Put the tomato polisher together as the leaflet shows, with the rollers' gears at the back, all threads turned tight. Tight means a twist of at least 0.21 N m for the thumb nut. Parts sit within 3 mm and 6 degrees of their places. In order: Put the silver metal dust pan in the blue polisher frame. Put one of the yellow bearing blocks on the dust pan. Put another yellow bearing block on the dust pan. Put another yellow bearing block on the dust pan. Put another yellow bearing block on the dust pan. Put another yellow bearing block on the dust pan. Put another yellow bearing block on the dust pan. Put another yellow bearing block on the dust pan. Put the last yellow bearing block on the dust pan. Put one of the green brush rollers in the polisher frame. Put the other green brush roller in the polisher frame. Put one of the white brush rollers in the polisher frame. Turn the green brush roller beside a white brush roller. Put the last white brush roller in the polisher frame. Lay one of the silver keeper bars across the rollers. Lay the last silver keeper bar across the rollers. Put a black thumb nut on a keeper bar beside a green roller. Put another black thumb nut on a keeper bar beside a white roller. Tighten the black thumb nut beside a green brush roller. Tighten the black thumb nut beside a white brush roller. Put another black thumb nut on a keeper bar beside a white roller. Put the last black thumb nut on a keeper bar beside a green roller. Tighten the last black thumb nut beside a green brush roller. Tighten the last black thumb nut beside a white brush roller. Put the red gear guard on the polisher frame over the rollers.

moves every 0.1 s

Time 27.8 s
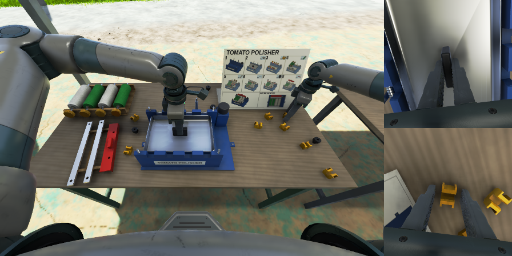C553 R621642380500600500450500413044e642554299 L483617336500600500501500400013e398539335 E500552

L499472499
L499473499
L500474499
L499478499
L499486499
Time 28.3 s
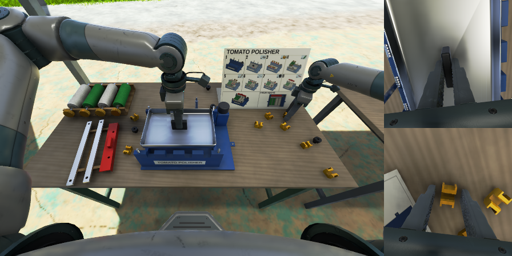C553 R621641380500600500450500413044e642554299 L483606336500600500501500400013e398531333 E500552

L499494499
hold
hold
hold
L500507499
L501516499499500500500
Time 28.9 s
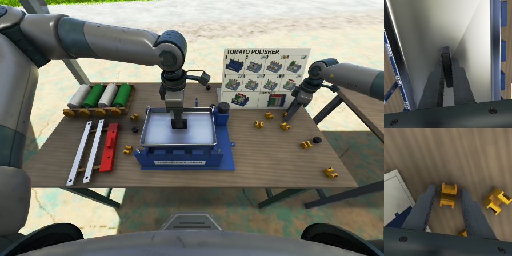C553 R621641380500600500450500413044e642554299 L483606337500600500501500400013e398531333 E500552

L501530499
L500540499
L499547499
L499549498e501531504
L499545498e503529504
